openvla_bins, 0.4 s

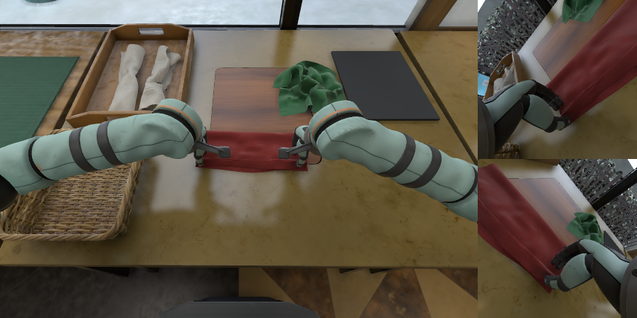R 140 -5 552, 0 64 77, 1 -77 64, 23, tips 13 21 104, 18 56 105, 4 57 106. L -89 -6 553, 0 64 77, 0 77 -64, 22, tips 12 -22 104, 18 -57 105, 4 -57 105. Base. Head 0 43. Camera 485, 0 -52 -85

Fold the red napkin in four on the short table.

128 122 117 133 128 128 69 128 129 128 128 128 128 128 128 128 128 121 117 133 129 129 72 128 128 128 128 128 128 128 128 128 128 128 128 128 128
